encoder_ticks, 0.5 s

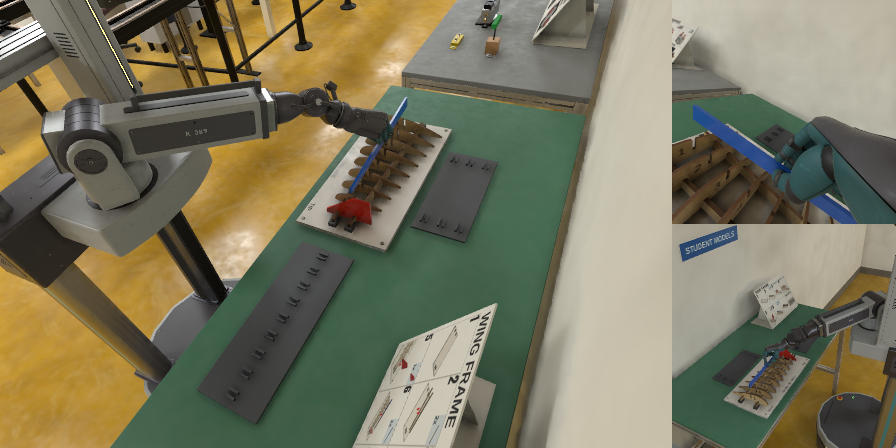R joints -48 79 3 -29 -30 62, 502 462 112, 15 40 -91, 96 15 22, 2, tips 15 40 121, 23 59 122, 6 54 123, -8 28 64, -17 31 56. Torso joints 714. Base. Camera 841 -403 794, -36 58 -74, 91 41 -12
1506,2952,3,1722,1707,2754,2,15,40,121,23,59,122,6,54,123,-8,28,64,-17,31,56,714,0,0,2048

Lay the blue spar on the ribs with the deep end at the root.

1492,2930,3,1692,1721,2798,0,13,52,116,22,55,121,6,45,119,-8,29,63,-16,31,57,714,0,0,2048
